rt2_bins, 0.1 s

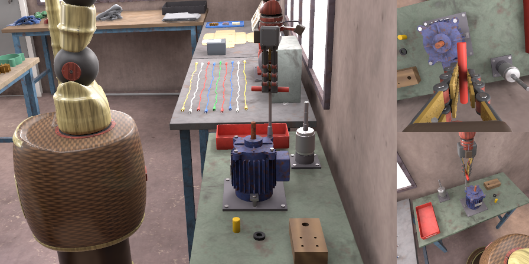R 586 -109 340, -1 1 -100, 41 91 0, 13. Base. Camera 153 -1464 796, 14 91 -39, 98 -18 -5

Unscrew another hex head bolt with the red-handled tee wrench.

0 128 128 128 128 128 128 254 128 128 128
